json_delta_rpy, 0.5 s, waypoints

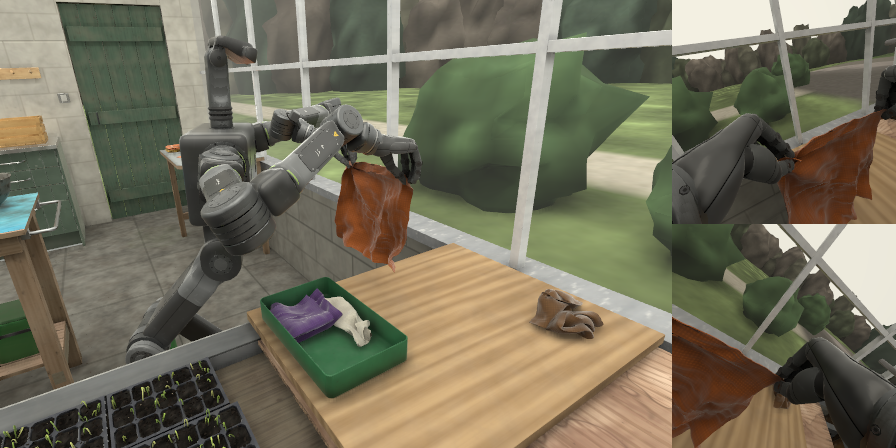R 465 -279 1134, 38 13 -91, 87 28 41, 0, tips 15 39 125, 22 51 126, 4 48 126, -12 47 122, -28 49 109. L 364 -64 1135, 48 -38 -79, -88 -27 -40, 0, tips 14 -36 125, 22 -49 125, 4 -49 125, -13 -47 121, -28 -49 110. Base. Camera 198 -1182 1379, 10 93 -36, 99 -12 -4

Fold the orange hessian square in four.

{"right": {"position": {"x": 0.0, "y": -0.4, "z": 0.2}, "thumb": {"thumb_x": 1.8, "thumb_y": 13.7, "thumb_z": -4.3}, "index": {"index_x": -1.3, "index_y": -8.3, "index_z": -2.8}, "middle": {"middle_x": 0.5, "middle_y": -4.4, "middle_z": -2.2}, "ring": {"ring_x": 0.0, "ring_y": -0.1, "ring_z": 0.0}, "little": {"little_x": 0.1, "little_y": 0.0, "little_z": 0.0}}, "left": {"position": {"x": -0.4, "y": 0.4, "z": 0.2}, "rotation": {"roll": 0.1, "pitch": 0.0, "yaw": 0.0}, "thumb": {"thumb_x": 1.6, "thumb_y": -13.5, "thumb_z": -4.5}, "index": {"index_x": -1.3, "index_y": 8.3, "index_z": -3.4}, "middle": {"middle_x": 0.2, "middle_y": 2.3, "middle_z": -1.4}, "ring": {"ring_x": 0.1, "ring_y": 0.2, "ring_z": -0.1}, "little": {"little_x": 0.1, "little_y": 0.0, "little_z": 0.0}}, "base": {"forward": 0.0, "left": -0.1, "turn_left": 0.0}}
